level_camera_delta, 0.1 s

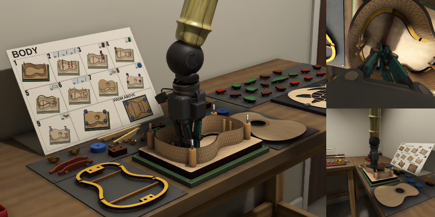R 44 515 1165, 2 100 -1, 75 -1 66, 6. Base. Camera 1437, -1 33 94, 100 4 0

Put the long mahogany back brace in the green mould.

R499500500501500500510
